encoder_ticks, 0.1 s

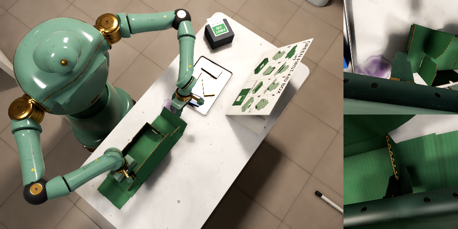R joints 113 40 -113 113 -138 78 -120, 565 -171 758, 35 -1 -94, -2 -100 0, 2. L joints 105 53 -94 106 116 -73 72, 558 181 810, 13 -40 -91, -1 -92 40, 0. Torso joints 163. Base. Camera 794 -152 2093, -19 23 -95, 78 62 -1
3332,2499,763,3332,479,2938,687,2,3240,2656,983,3260,3363,1222,2867,0,163,0,0,2048

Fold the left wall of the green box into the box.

3320,2496,757,3322,477,2927,683,0,3239,2628,983,3258,3351,1231,2892,0,162,0,0,2048
